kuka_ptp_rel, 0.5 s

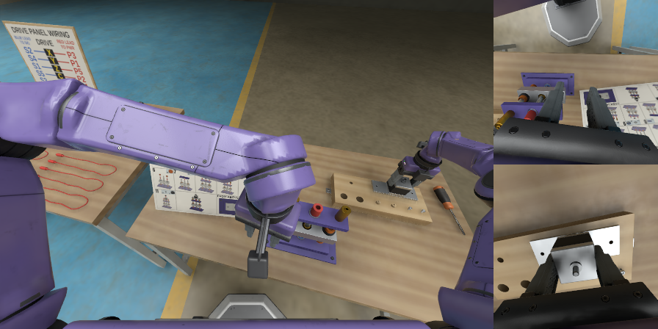R joints 109 44 8 46 137 71 -33, 542 -600 93, 0 0 -100, -26 -97 0, 56. L joints 126 16 88 121 95 96 -132, 267 -35 319, 0 0 -100, 40 92 0, 38. Torso joints 750. Base. Head 0 50. Camera 129 -2 701, 64 0 -77, 0 -100 0

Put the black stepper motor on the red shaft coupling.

R: PTP_REL {A1 2.71, A2 0.01, A3 -0.74, A4 0.41, A5 -1.50, A6 2.28, A7 -0.50}
R: GRIP(45.4)
L: PTP_REL {A1 -0.06, A2 -0.15, A3 -0.11, A4 -0.23, A5 -0.03, A6 0.00, A7 -0.12}
